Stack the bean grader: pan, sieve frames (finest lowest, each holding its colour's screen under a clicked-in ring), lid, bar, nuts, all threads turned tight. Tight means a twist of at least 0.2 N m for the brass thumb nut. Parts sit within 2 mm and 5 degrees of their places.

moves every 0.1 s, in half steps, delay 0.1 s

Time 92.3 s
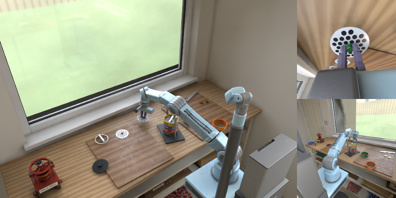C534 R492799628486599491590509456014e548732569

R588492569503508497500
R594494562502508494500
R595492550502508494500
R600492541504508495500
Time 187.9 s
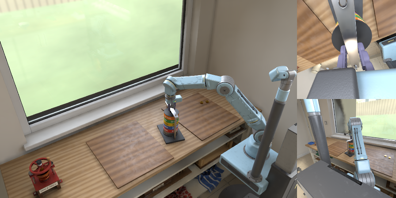C534 R538759595500600501596500529025e616698571

hold
hold
hold
hold
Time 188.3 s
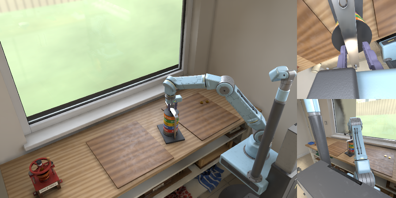C534 R538759595500600500596500529036e616698571

hold
R498498499
R496494499
R498478499
R502460501500498500500
R512452510500492500500
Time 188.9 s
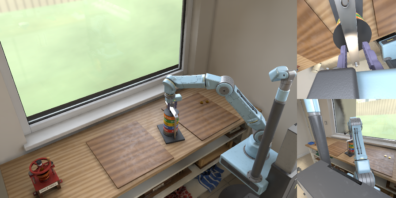C534 R538756595500600500596500529036e616698571

R521456525500484500500
R540476548500468500500
R559494568500454500500
R568512577500448500500
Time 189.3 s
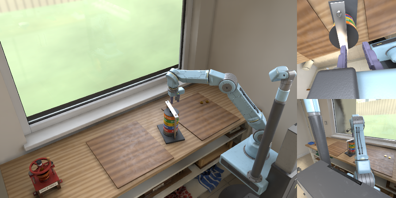C534 R545749603500600500589500547036e620695573

R566522577500448500500
R565534574500448500500
R563544574500450500500
R564548572500450500500
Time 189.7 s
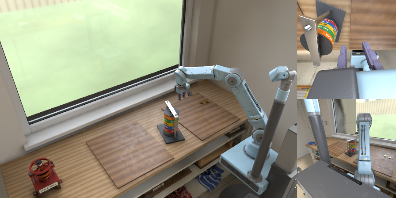C534 R559755620500600500564500577036e630690581

R562546571500450500500
R560546571500452500500
R562546571500452500500
R562546569500452500500
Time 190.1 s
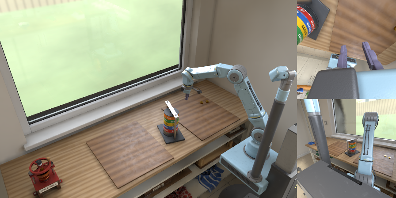C534 R573765635500600500531500595036e637689590

R564548572500450500500
R560548571500452500500
R562548571500452500500
R564548572499450502500
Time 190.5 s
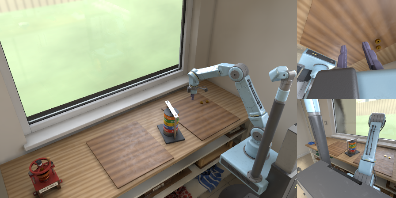C534 R587776651500600500495500600036e642691600

R563548574499450502500
R562546571502452501500
R562546571502450501500
R562548571500450500500
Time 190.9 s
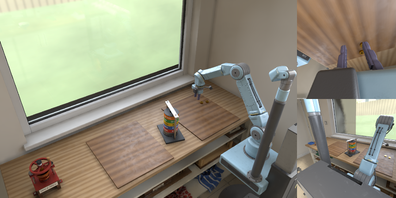C534 R601786666500600500458500591036e649696611

R562548571500452500500
R553550564500456500500
R546552554500464500500
R528546532500478500500
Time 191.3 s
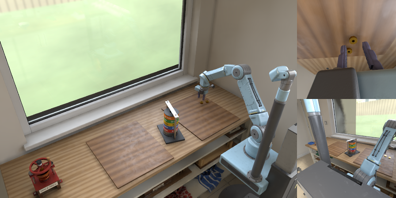C534 R614797681500600500430500571036e656703623

R513534512
R501518502
hold
hold
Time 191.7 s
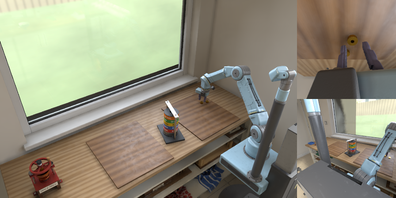C534 R616803684500600500425500567036e658708629

hold
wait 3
R495504496
R492510493
R494516494
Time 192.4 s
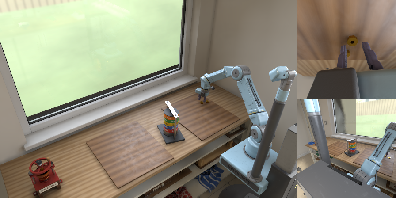C534 R616804683500600500425500567036e657708628

R497518497
R498520499
R499520502500498500464
R499512502
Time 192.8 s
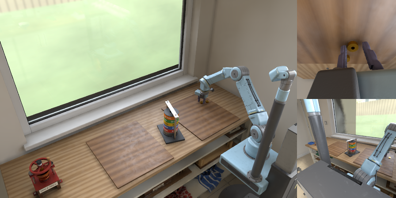C534 R615808683500600500425500567036e656709629

R497502503
hold
hold
R500500500
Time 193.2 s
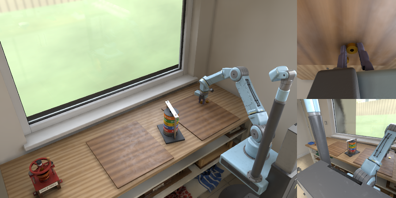C534 R615809683500600500425500566025e656711630

hold
hold
hold
R497480497
R490458491500502500500
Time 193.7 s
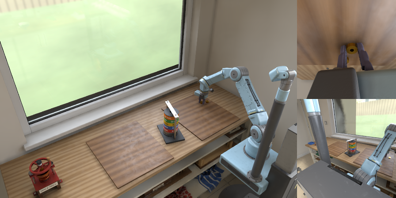C534 R615809683500600500425501566024e656711630

R471444472
R451442454500504500500
R437444441500504500500
R432446435500504500500
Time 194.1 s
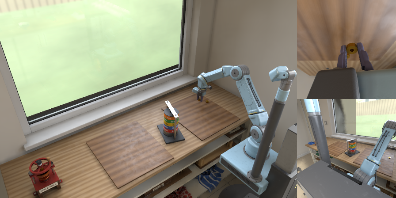C534 R607796676500600500427500568024e654705624

R433450438500506500500
R431448437500506500500
R430448435500504500500
R432450435500504500500
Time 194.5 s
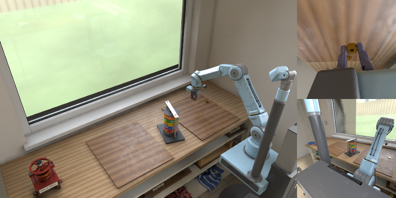C534 R591785662500600500429500571024e648698614

R432448435500504500500
R433450438500504500500
R431448437500506500500
R430448435
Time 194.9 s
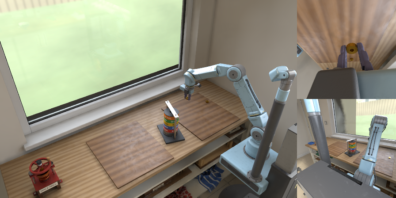C534 R576774648500600500432500573024e641695606

R432450435500504500500
R433450438498506499500
R433450438500506500500
R431450437500504500500
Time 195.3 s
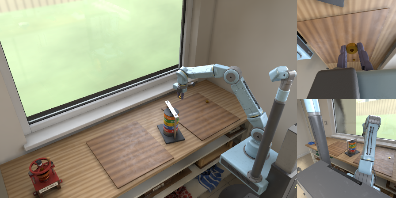C534 R561762634500600500435500576024e634695598

R432450435500504500500
R433450438500504500500
R437454441500504500500
R443462447500504500500
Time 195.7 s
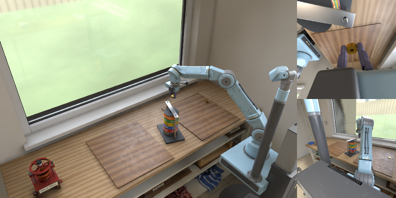C534 R546751620500600501437500578024e624699592

R456482459
R472498475499502502500
R488504490
hold
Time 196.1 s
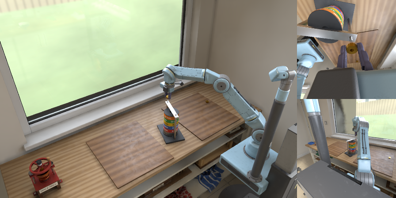C534 R538748612500600500439499579024e616704588

hold
hold
R500500500
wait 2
R501512502
R503526503
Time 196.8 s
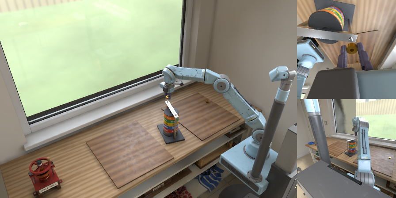C534 R538748612499600500439499579024e616704588

R501528502
R502524501
R500522500
R500516500
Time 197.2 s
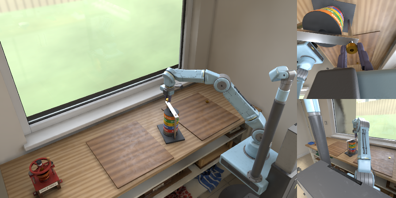C534 R538754613500600500439500579024e616703588

R500508500
hold
hold
R496502499501544498500
R491500495501588498500
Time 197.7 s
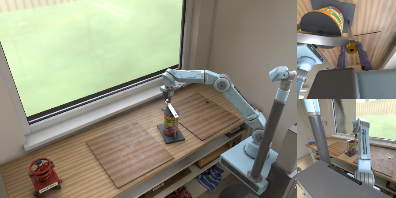C534 R538756613499600500439500579024e616704589

R489500496500606500500
R488500498500606500500
R489500501500608500500
R489500503500608500500
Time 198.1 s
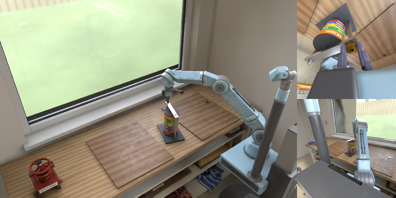C534 R536756612500600500507500600024e613705585

R490500505500610500500
R491500508500610500500
R493500510500610500500
R495500511500610500500
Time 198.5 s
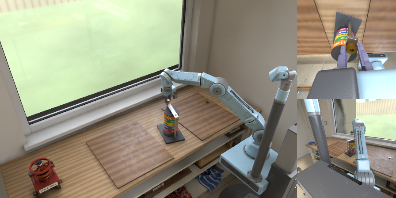C534 R534756613500600500578500563024e610708583

R496500511498610499500
R498500512498612499500
R501500511501612498500
R503500511501608498500
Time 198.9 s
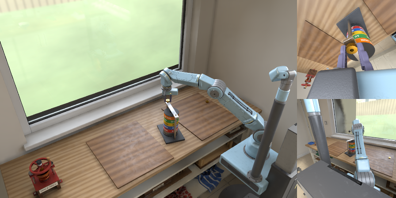C534 R533756616500600500599500484024e607710581

R505500510500610500500
R508500509500608500500
R508502507501606498500
R509502505501604498500
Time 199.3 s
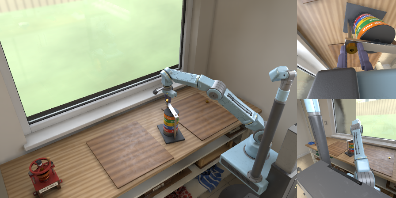C534 R535756618500600500555500417024e606710578

R510502503500604500500
R510502501500608500500
R511502499500610500500
R509502497500610500500
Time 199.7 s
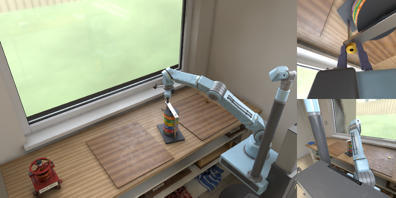C534 R537756618500600500479500402023e605709574

R510502495501612498500
R506502495501584498500
R503502497500540500500
hold
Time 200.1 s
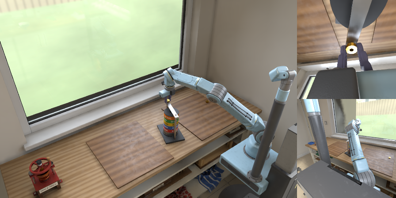C534 R538756617500600500417500444023e604709568

hold
R500502500500500500510
R500502500500500500509
hold
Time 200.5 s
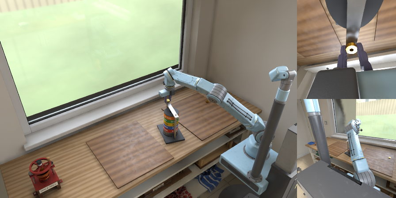C534 R539756617500600500415500448024e604709568

hold
R500498500500494500500
R501498504500472500500
R500500508500444500500
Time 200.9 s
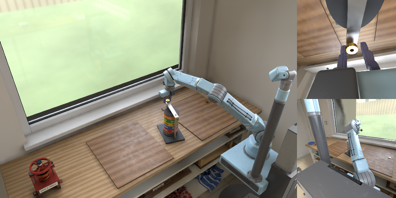C534 R539756617500600500415500447032e604709568

R495500509500418500500
R489500507500398500500
R488498505500392500500
R486500504500390500500
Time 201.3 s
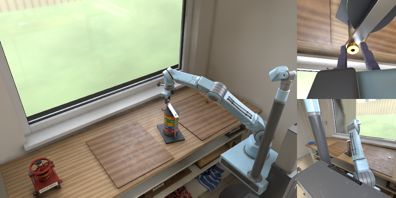C534 R538756618500600500458500409032e605709572

R485500500500394500500
R487500496500392500500
R487500494500394500500
R488500492498390499500
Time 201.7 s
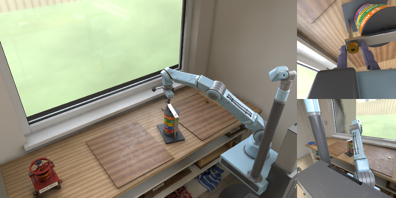C534 R535756618500600500538500407032e606710578

R490502491498392499500
R493500488499392502500
R496500484499390502500
R498500485500388500500
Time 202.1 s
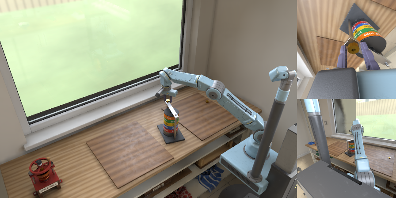C534 R532756616500600500594500465032e606711581

R502500486500388500500
R504500487500390500500
R508498488500390500500
R509500490500392500500
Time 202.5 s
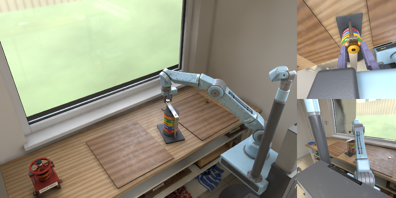C534 R533756613500600500588500547032e608709582

R511500491499390502500
R512500493499388502500
R514500496500390500500
R515500498500392500500
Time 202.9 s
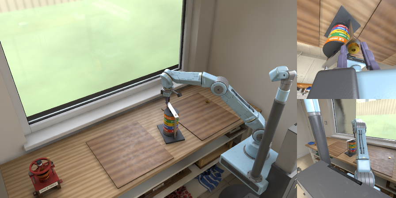C534 R535756611500600500525500597032e612706584

R514500502499392502500
R513500506499394502500
R512500508500394500500
R510498509500396500500
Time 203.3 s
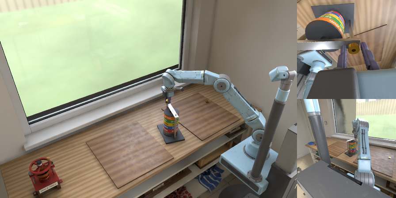C534 R538756612500600500447500585032e616703588

R505500512500408500500
R498502512500424500468
R498500506500452500500
R499500502500480500500
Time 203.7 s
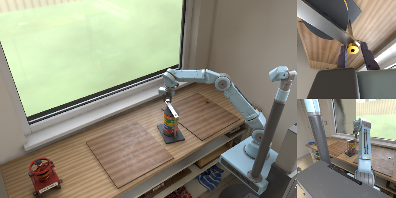C534 R539756614500600500405500531032e618704591

hold
hold
hold
R500500500499502502500
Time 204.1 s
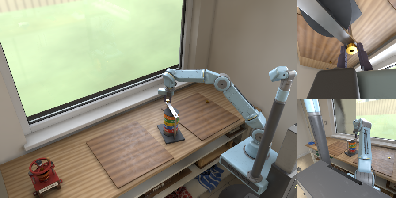C534 R539756614500600500403500522023e618704592

R499500498500532500500
R498500493500572500500
R496500493500596500500
R494500492500602500500
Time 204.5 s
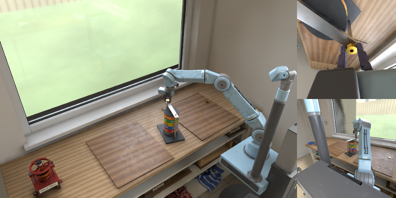C534 R539756613500600500411500546023e617704591

R494500494500604500500
R492500493500606500500
R491500495501606498500
R492500498501608498500
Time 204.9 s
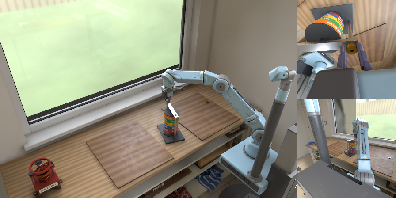C534 R537756612500600500469500595023e615704587

R492500500500608500500
R491500501500610500500
R493500502501610498500
R493500504501612498500
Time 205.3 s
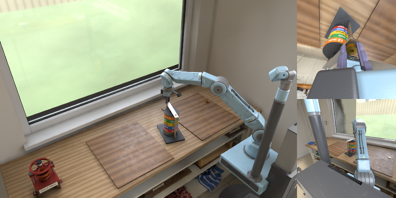C534 R534756613500600500549500587023e611706584

R494500506501614498500
R496500507500612500500
R498500508500610500500
R500500506499610498500
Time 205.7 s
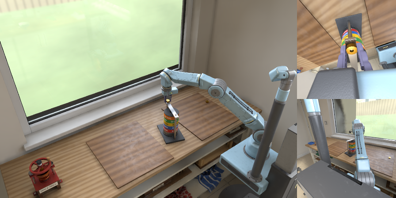C534 R533756615500600500598500522023e608709581

R502500507498608499500
R502500507500608500500
R505500506501606498500
R505500504498606499500
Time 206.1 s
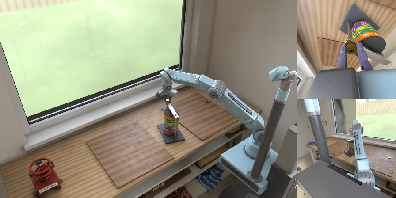C534 R534756617500600500583500444023e606710579

R507500504500608500500
R508500502500606500500
R508500500500608500500
R507500498498608499500
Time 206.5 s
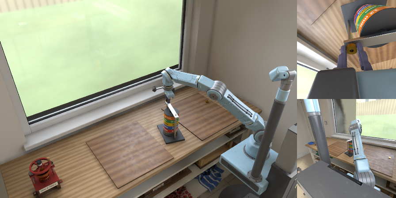C534 R536756618500600500517500401023e606709575

R507500498498608499500
R507502496500608500500
R506502494500610500500
R504500495500582500500
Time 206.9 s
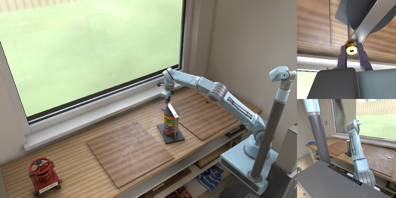C534 R538756617500600500440500420023e605709570

R501500498500540500500
R499500502
hold
R499500504500500500510
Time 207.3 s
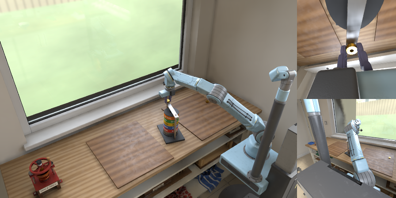C534 R539756616500600500415500448023e604709567

R499500504500500500509
hold
hold
R501500498500498500500
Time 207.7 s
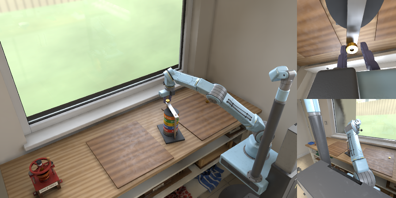C534 R539756617500600500414500448032e604709567

R499502502500482500500
R500500506500454500500
R497500510500426500500
R493500508500406500500
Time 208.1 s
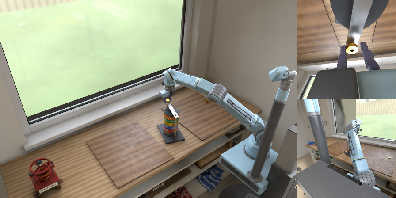C534 R539756617500600500424500435032e604709568

R488500505500394500500
R486500504500390500500
R487498502500392500500
R488500498500394500500
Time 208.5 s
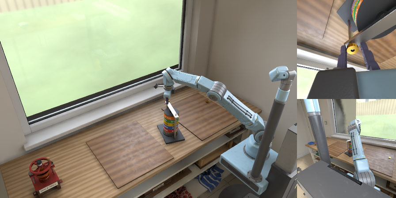C534 R536756618500600500491500400032e605710575

R487500494500394500500
R488500492498390499500
R490500491498392499500
R493502489499390502500
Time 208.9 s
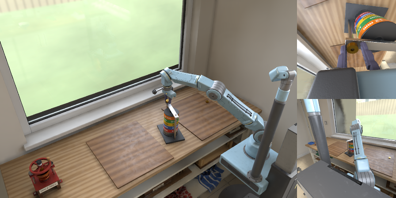C534 R534756618500600500565500424032e606711579

R495500488499390502500
R498500487500390500500
R500500485500392500500
R502498486500390500500
